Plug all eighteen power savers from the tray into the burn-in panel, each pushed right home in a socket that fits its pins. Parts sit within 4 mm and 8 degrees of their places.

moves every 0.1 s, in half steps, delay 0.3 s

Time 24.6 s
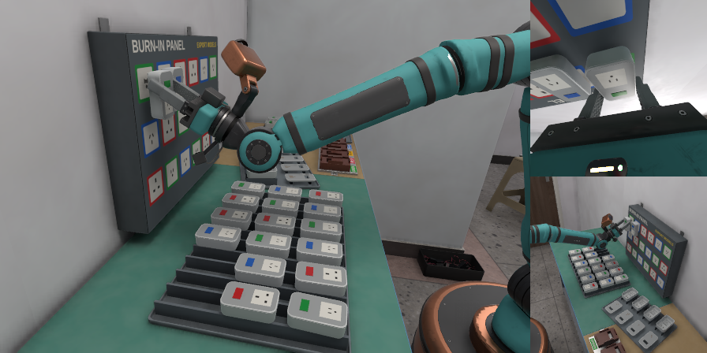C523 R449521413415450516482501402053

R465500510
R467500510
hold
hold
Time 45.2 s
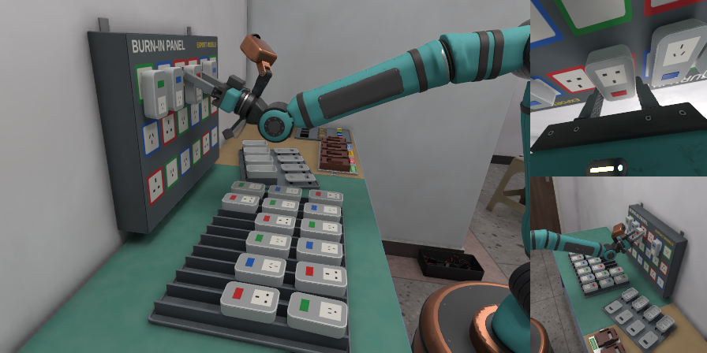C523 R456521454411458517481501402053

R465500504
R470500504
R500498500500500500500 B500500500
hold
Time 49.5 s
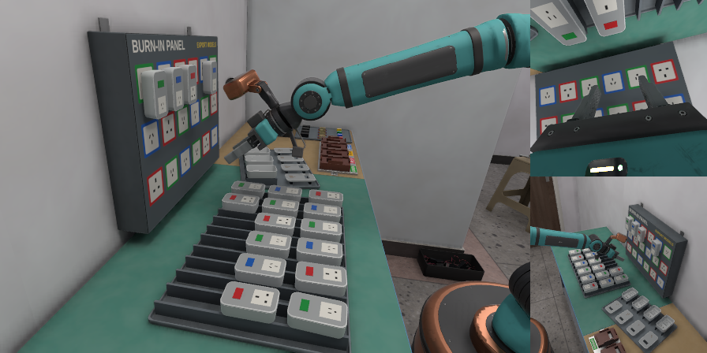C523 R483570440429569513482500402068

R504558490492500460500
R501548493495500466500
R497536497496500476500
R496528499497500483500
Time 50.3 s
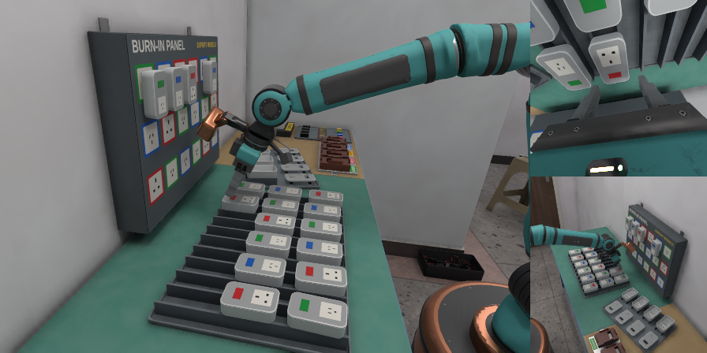C523 R484589438464593506483500401068

hold
R503506500500502500500
R504516504500504500500
R503530506500506500500
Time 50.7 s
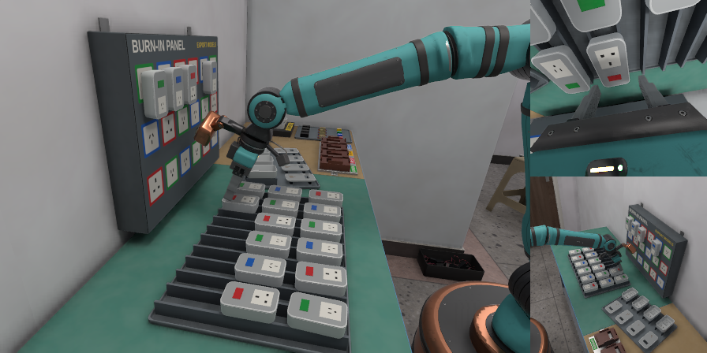C523 R483591438465593506483500401068

R503538506
R501536501
R503530500
hold
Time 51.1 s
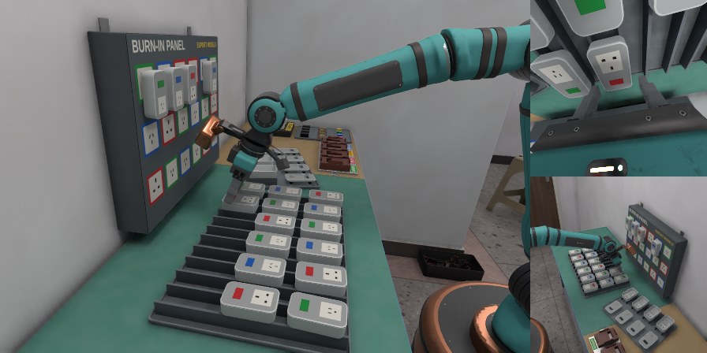C523 R483595439465593507480500402068

R501506499
R501498499
R501498499500500500479
hold
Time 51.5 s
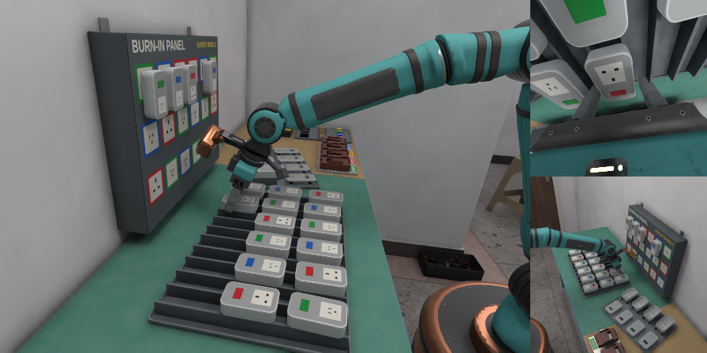C523 R483600439465593507480500402068

hold
hold
R501494499
R501486499
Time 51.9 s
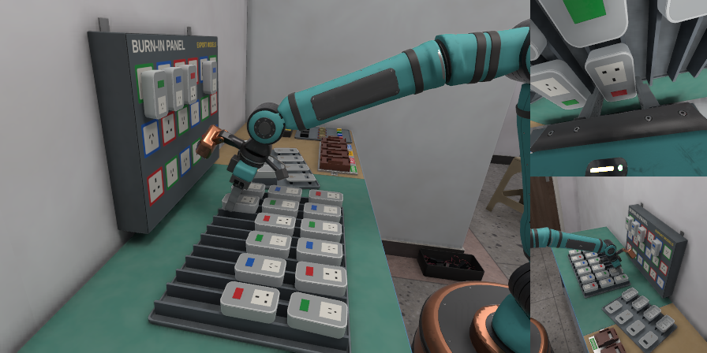C523 R483600439465593507480500402053

R501470499501500501500
R500450500503500511500
R499434501506500523500
R496424507508502534500
R494418511510502541500
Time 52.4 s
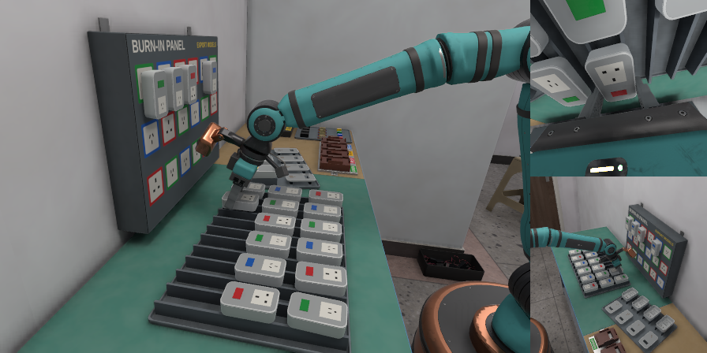C523 R483596439464593507480500402053

R490420518510502544500
R491420523511502545500
R491420528510502547500
R494420531510502547500
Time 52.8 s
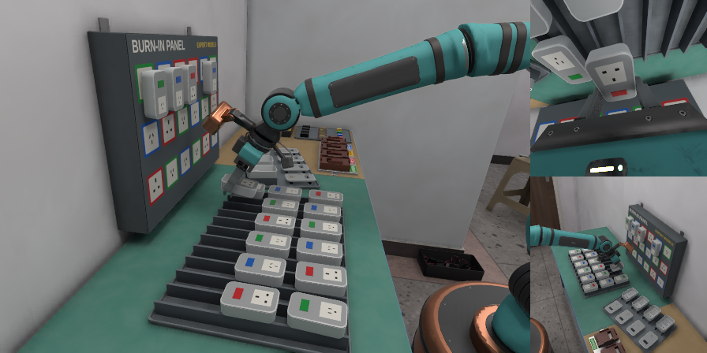C523 R482583441445582512479500402053

R494418534510502547500
R494420537511504545500
R494418537511504545500
R496418538511502545500
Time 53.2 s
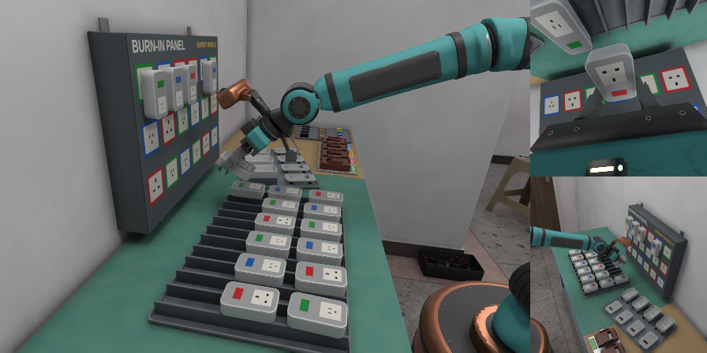C523 R480570446425564516478499402053

R496418538512502547500
R497416542512502547500
R497418542512500547500
R497418542511500545500
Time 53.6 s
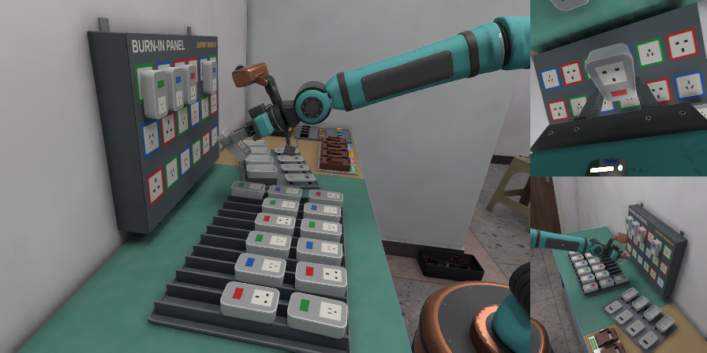C523 R478557452411540521477499403053

R496418541511500545500
R494418542511500545500
R491418542512498547500
R487420541512498547500
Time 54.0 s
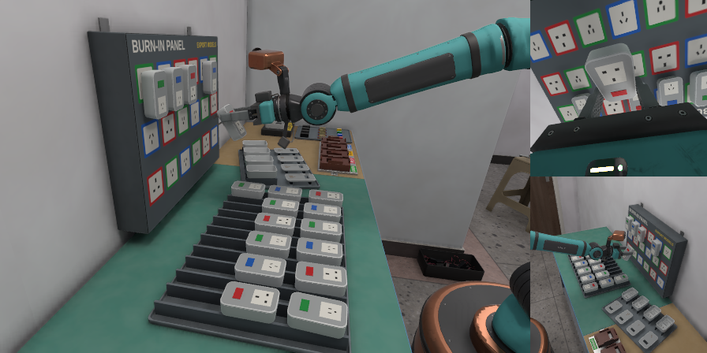C523 R477543460404514522477498403053

R483422539512496547500
R476428535512496544500
R469442531511496537500
R466456525508496531500
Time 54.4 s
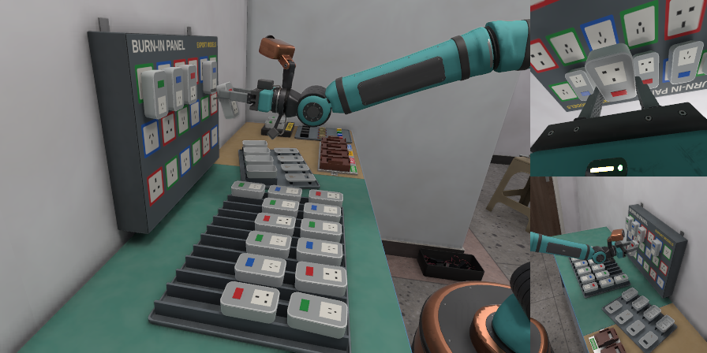C523 R475530467403486521479499402053

R466472517507498521500
R470486510504498513500
R477492506
R484496501
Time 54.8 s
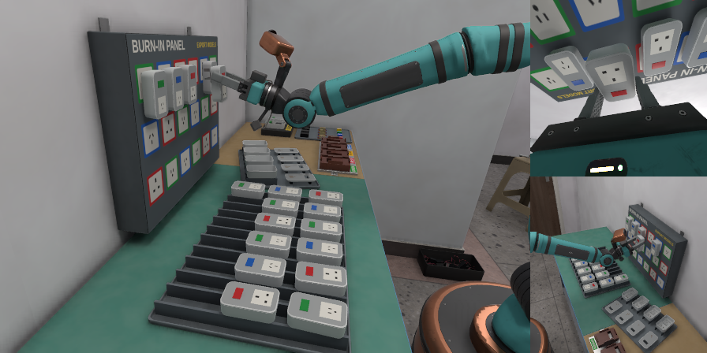C523 R469522472407466518481500402053

R492496500
hold
R501496499
hold
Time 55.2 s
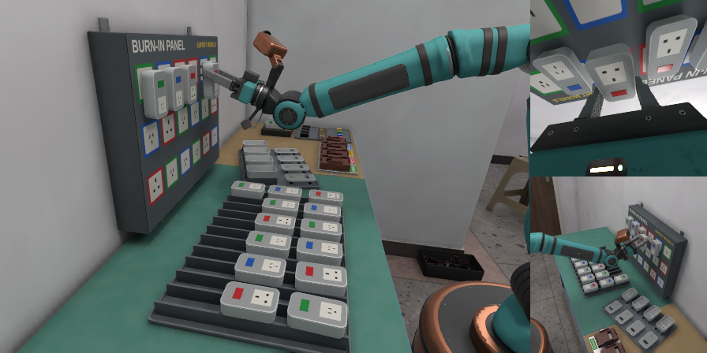C523 R465521473408464517482500402053

hold
R500498500
R497498503
R493498504
R491496503
R487496501
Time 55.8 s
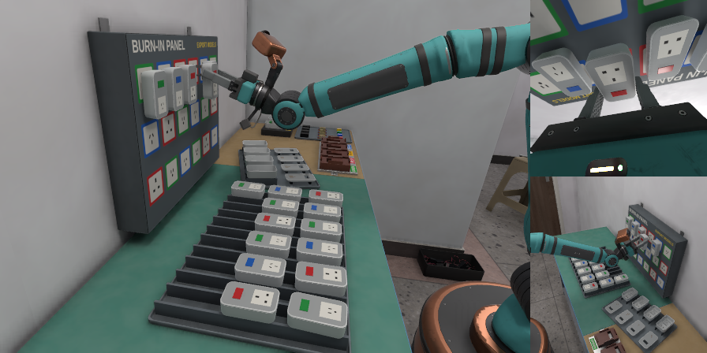C523 R465521473408464517482500402053

R486496500
hold
hold
hold
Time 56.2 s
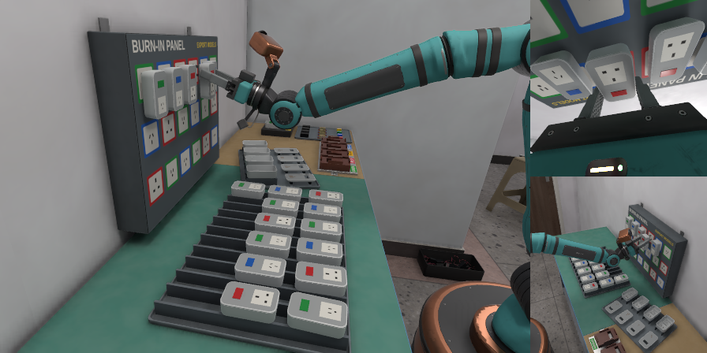C523 R462521473408464517482500402053

R489498500
R477498503
R467498504
R465498504
R466498503
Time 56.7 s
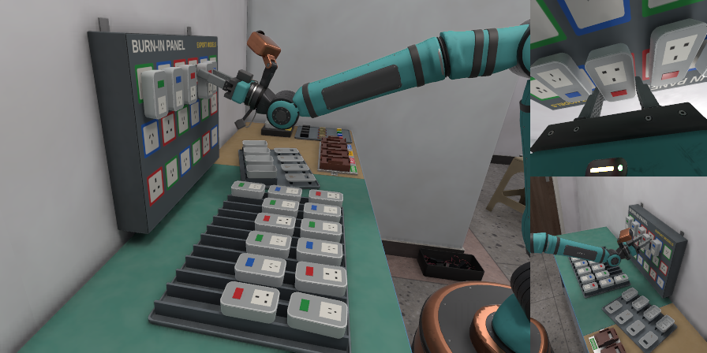C523 R461521474408464517481500402053

R466500503
R465500504
R462500504
hold
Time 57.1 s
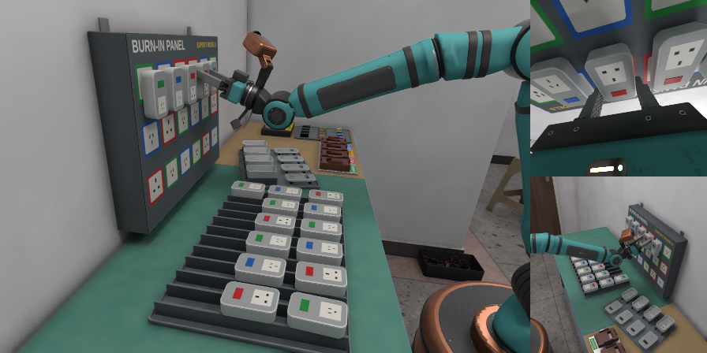C523 R459521474409463518481500402053

hold
hold
R486498500
R500498500
R501498499
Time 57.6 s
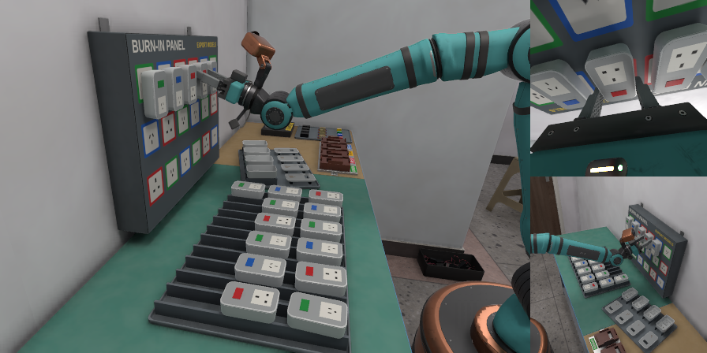C523 R458521474409463518481500402053

R501498499500500497515
hold
hold
hold
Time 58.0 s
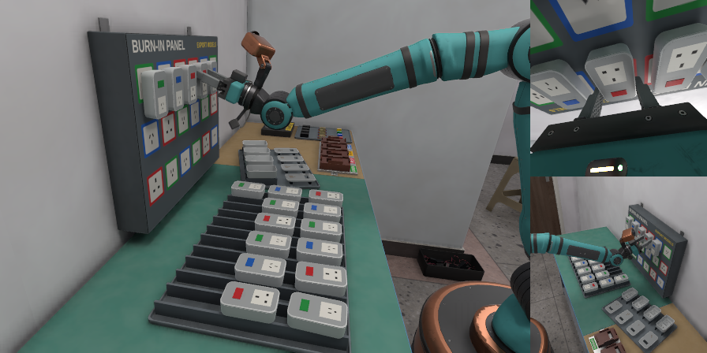C523 R458521474409463518481500402057

R509494497
R516496496
R530496493
R550498490497502494500
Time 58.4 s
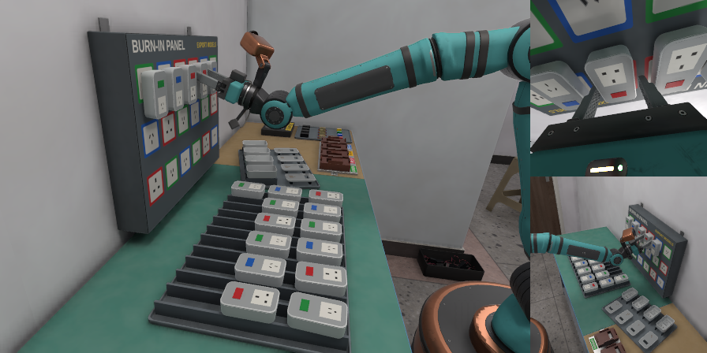C523 R458522474408464518481500402068

R565502486496504487500
R572514482494506475500
R568528481492508463500
R560542481490508456500
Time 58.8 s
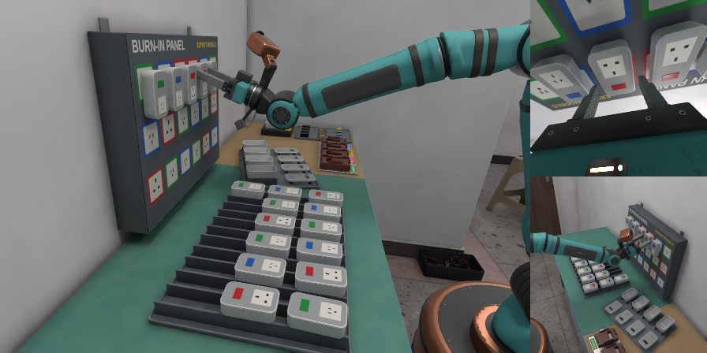C523 R464522473407467519480499402068

R554552481489508455500
R547562482489508455500
R541566482489506455500
R534570480489506455500
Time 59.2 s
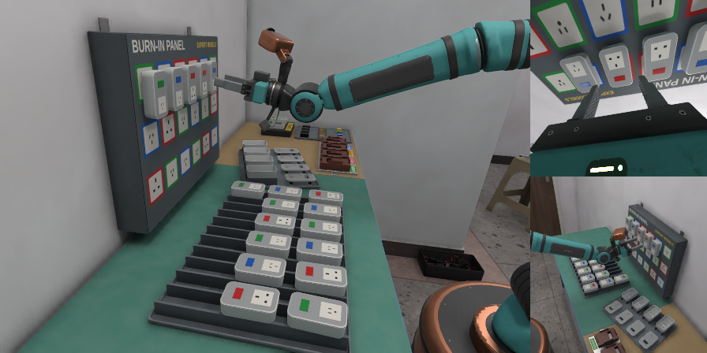C523 R475529470403490524476500403068

R530572479489504455500
R526574480489502455500
R523574480489502455500
R521574482489500455500
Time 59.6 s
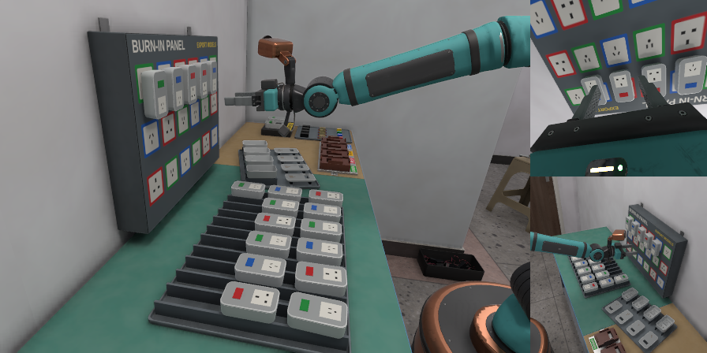C523 R481541468405517527473501404068

R518574482488500453500
R517576480486498455500
R516574482486498455500
R516574482488498456500
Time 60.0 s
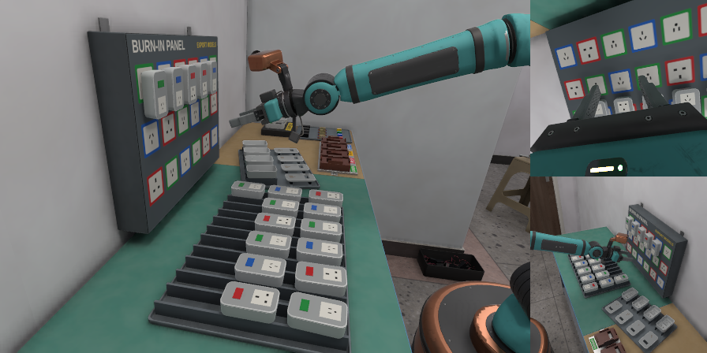C523 R485554464414543526472503404068

R514572483489498455500
R514572483486498455500
R513570485486496455500
R510570485485496456500
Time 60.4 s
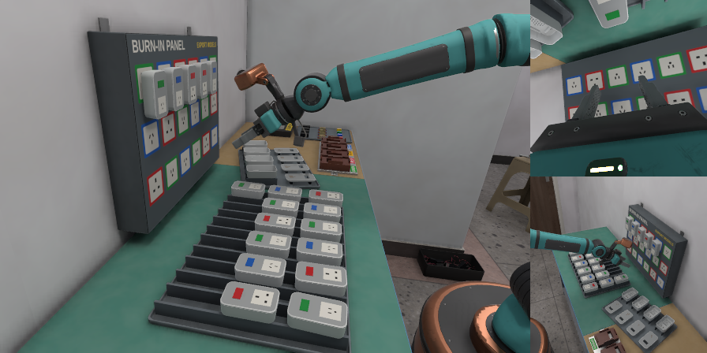C523 R487568462428566521474503403068

R509566486486494457500
R504560487487496462500
R501552490489496466500
R497540494490498476500
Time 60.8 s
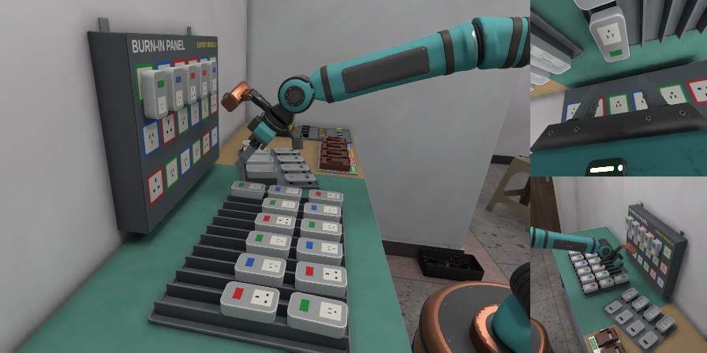C523 R489580459448584514477502403068

R497530497493498484500
R496518499497500491500
R496512499
R499506499500500497500
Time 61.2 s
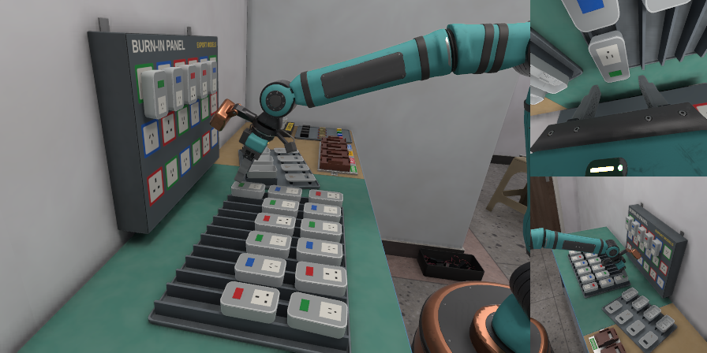C523 R488589458463593508479500402068

hold
hold
R501496499
hold
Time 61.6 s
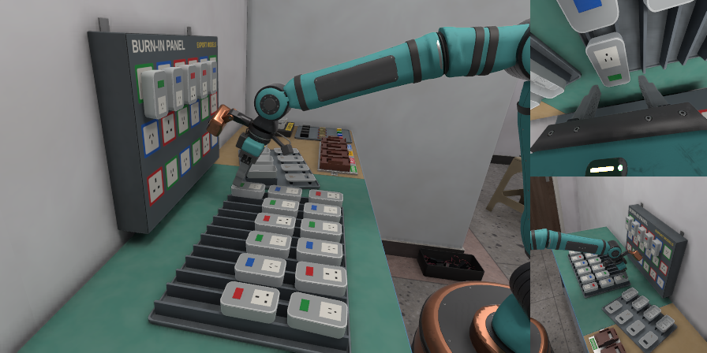C523 R487591458465593507479500402068

R501498499
R501506501
R503516503
R503530506
R503538503
R503538503
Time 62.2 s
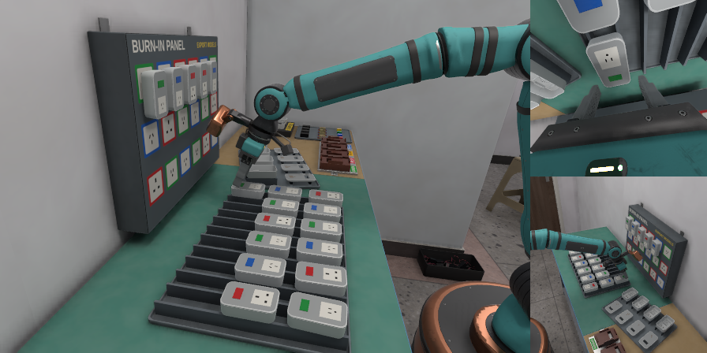C523 R487592458465593507479500402068

R503530500
R503518500
hold
hold
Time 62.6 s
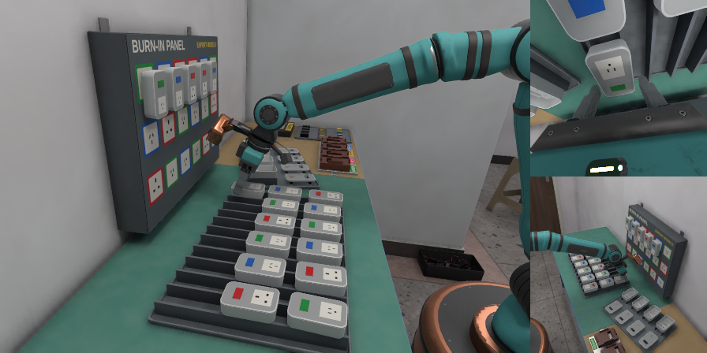C523 R487599459465593507479500402068

hold
R501496499500498500479
hold
hold
hold
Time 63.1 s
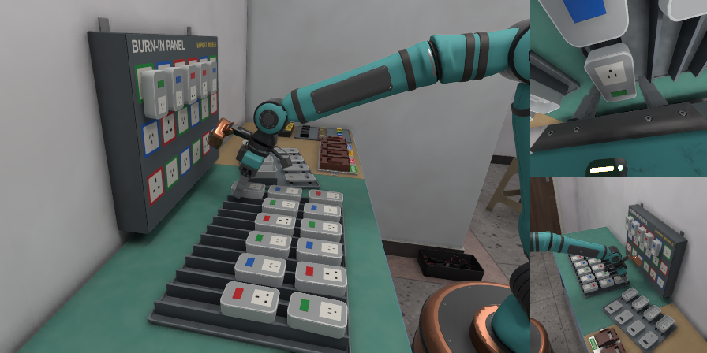C523 R488600459465593507479500402068

R501490499
R501478499
R501458499501502507500
R500436500507502516500
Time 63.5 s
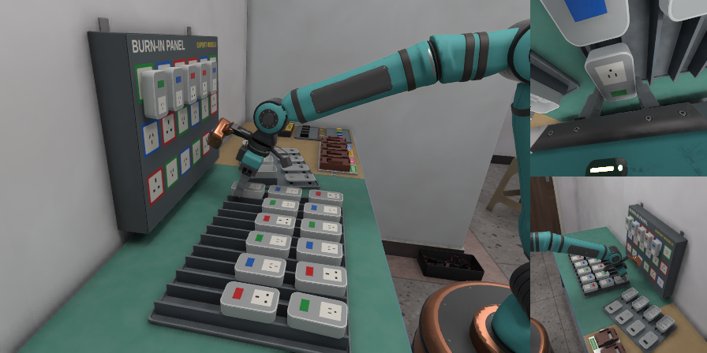C523 R487600459465593507480500402053

R497422508511504528500
R496416518515506535500
R494418531518510541500
R496420541518510544500
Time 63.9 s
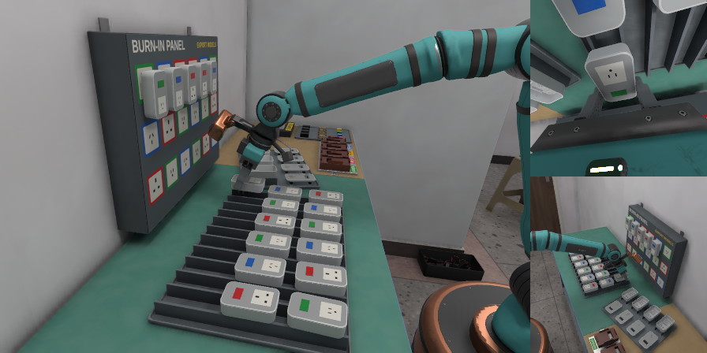C523 R487591460459590510479501402053

R495422547518510544500
R498420552517510545500
R498422555515508544500
R497420557514508545500
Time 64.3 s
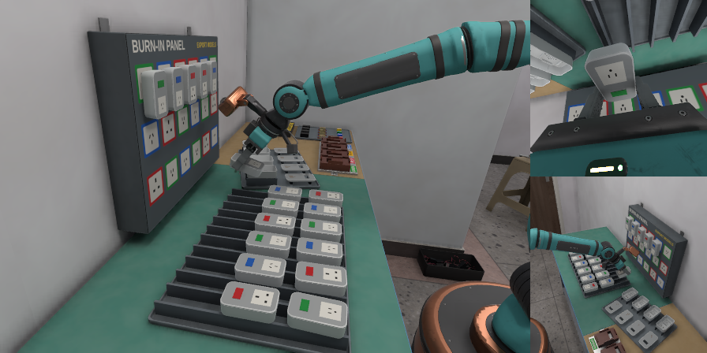C523 R486578466438576521473504404053

R497420559514506545500
R498420561515506547500
R501418564515504547500
R502420565515502547500
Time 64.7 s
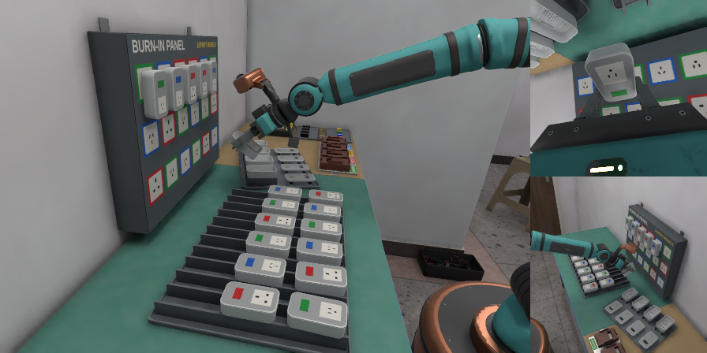C523 R484565476422555529467504406053

R501420566512500547500
R502418568512498547500
R501418566512496547500
R500418568512496547500
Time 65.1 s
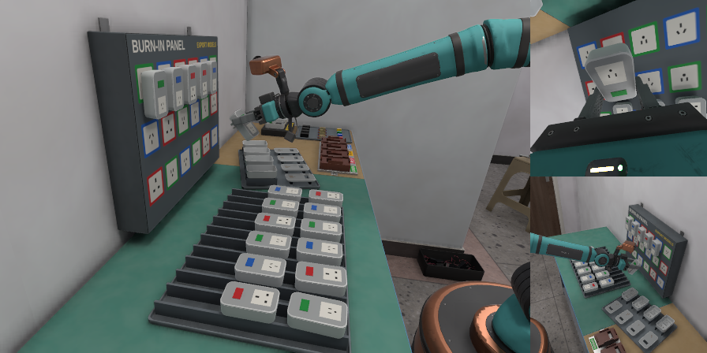C523 R484552487411529534465502406053

R497418565514492545500
R494418565514490545500
R490420561514488545500
R483426559514486545500
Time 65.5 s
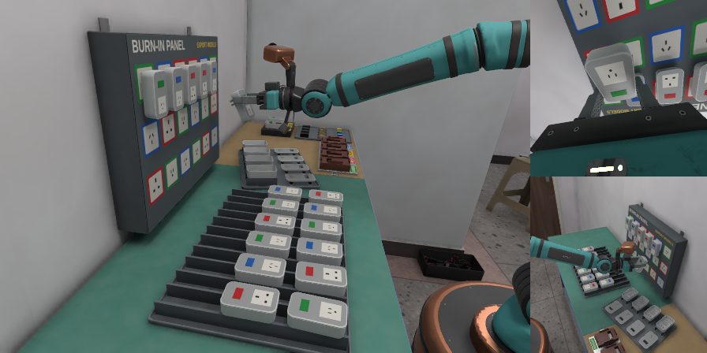C523 R483538498405502533467499405053

R476434555512486541500
R469448545511486534500
R467462532510488524500
R467476518507492516500
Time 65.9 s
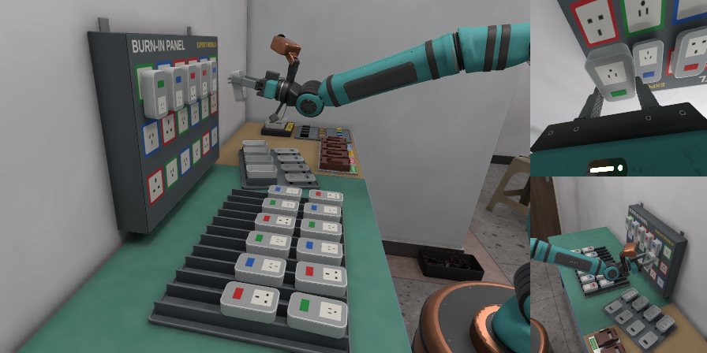C523 R480526508406476524476498403053

R472488508
R479494504
R487496501
hold
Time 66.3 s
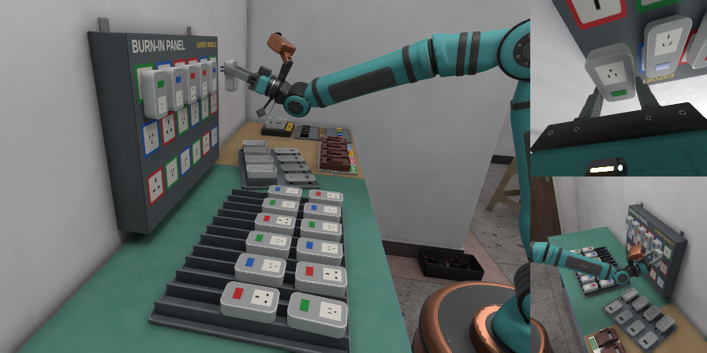C523 R474521513408464517481500402053

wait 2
R499496501
R494496503
R487496504
R483496503
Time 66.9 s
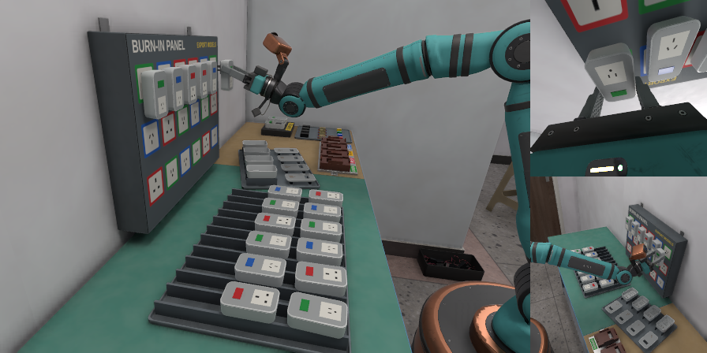C523 R472521513408464518481500402053

R475496503
R472496503
R467498501
R465498501
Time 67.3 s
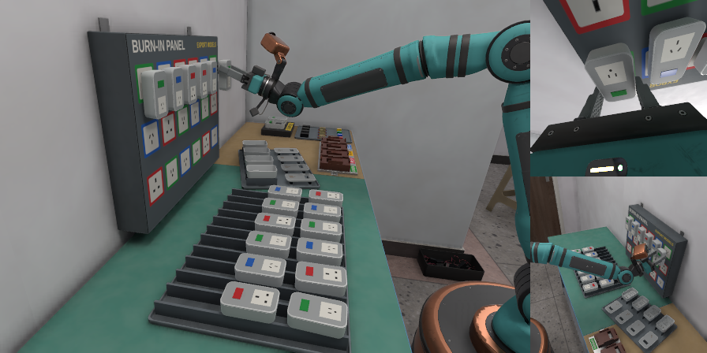C523 R469521514408464518481500402053

R463498503
R463498503
R462500501
R460500503
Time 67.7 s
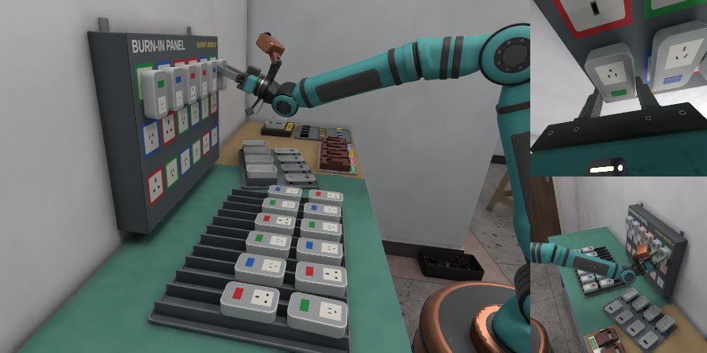C523 R467521514409463518481500402053

R463500500500498497500
hold
hold
hold
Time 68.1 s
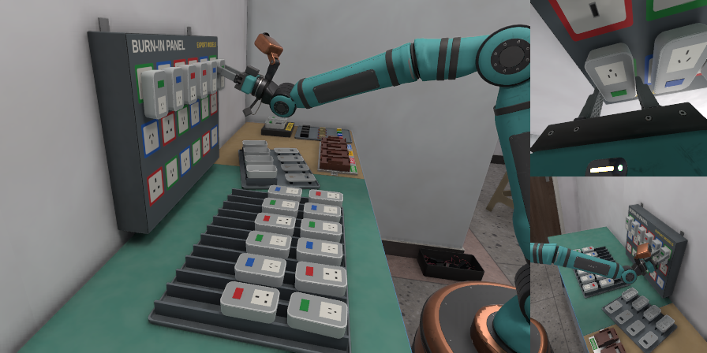C523 R466521515409463518481500402053

R483498500
R499498499
R501498499
R500498497500498497516
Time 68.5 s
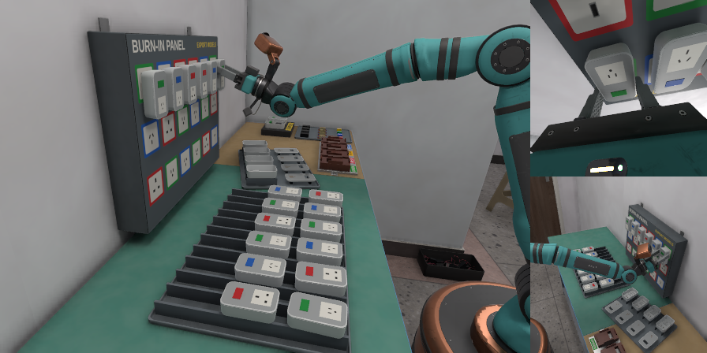C523 R466521515409463518481500402053

hold
hold
R508492500
R510494499
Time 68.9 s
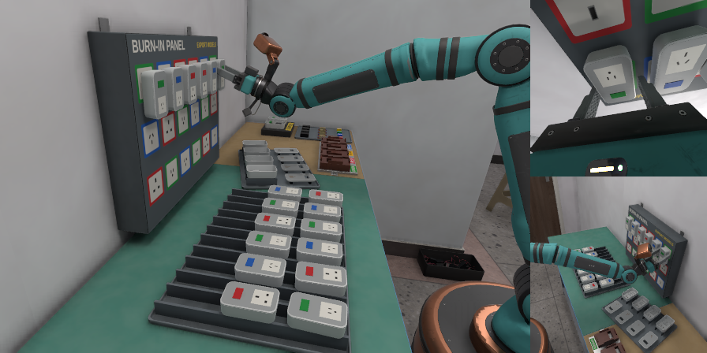C523 R464522514408464517482500402069

R517496497
R530498490
R551500478497502497500
R564506457494502491500
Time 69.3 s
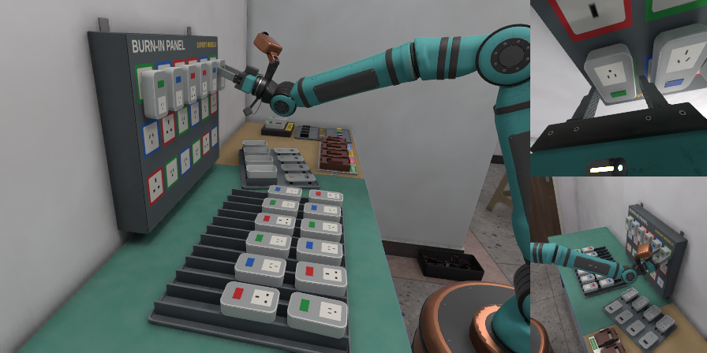C523 R466521514408464517482500402069

R563518427487504482500
R549534398482506470500
R530546380476506462500
R522550371475506457500
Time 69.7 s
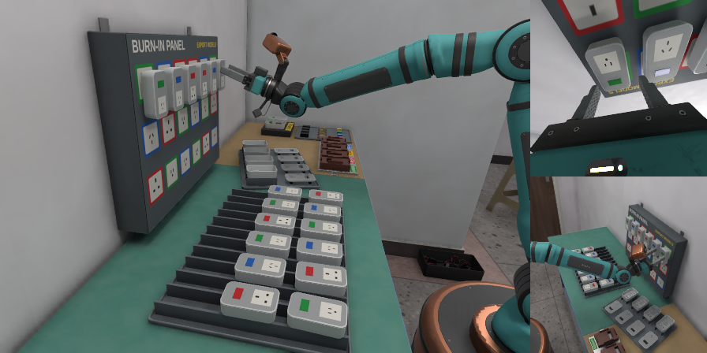C523 R475523509407469519481498402069

R515550370475504457500
R512550367478504457500
R509552364478502457500
R509552364478500457500
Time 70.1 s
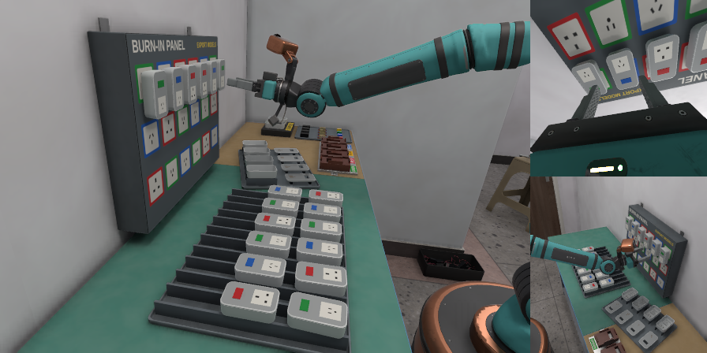C523 R480531488403494525476490404069

R508552363479498456500
R508552363479496456500
R506552361480496455500
R508552360480496455500
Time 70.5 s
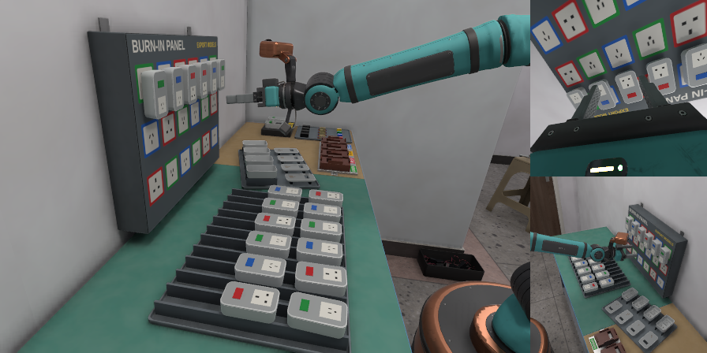C523 R481541465406521525471484405069

R506552359483494455500
R508550360483492455500
R509548364485492453500
R509548367485492453500
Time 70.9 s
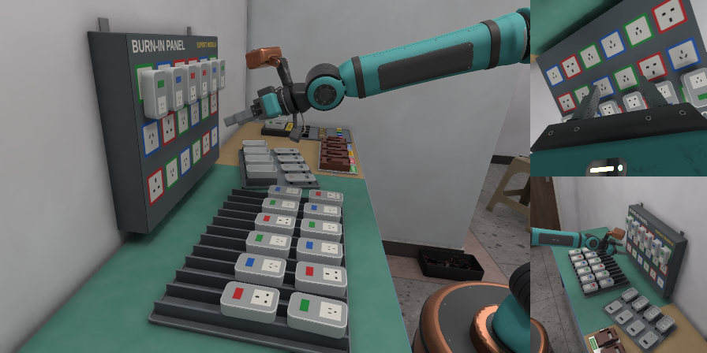C523 R483550442415548519469482407069

R509546370485490453500
R511546371486490455500
R512544373488490453500
R512544376490490453500
